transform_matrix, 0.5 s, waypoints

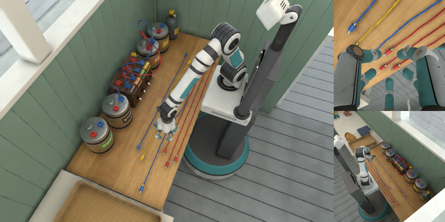R 302 421 171, 5 8 -100, -99 9 -5, 58, tips 0 -37 147, 35 -11 147, 21 29 147, -22 30 146, -34 -11 147. Base. Camera 65 958 1395, 20 -47 -86, -92 -38 0
matrix: -0.088 -0.995 0.055 0.302 -0.992 0.093 0.083 0.421 -0.087 -0.047 -0.995 0.171; gripper: 0.058; thumb: 0.000 -0.037 0.147; index: 0.035 -0.011 0.147; middle: 0.021 0.029 0.147; ring: -0.022 0.030 0.146; little: -0.034 -0.011 0.147
base: 0.000 0.000 0.000

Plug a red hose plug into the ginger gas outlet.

matrix: -0.003 -0.999 0.037 0.285 -0.997 0.006 0.082 0.466 -0.083 -0.036 -0.996 0.100; gripper: 0.057; middle: 0.022 0.029 0.147; little: -0.035 -0.011 0.146
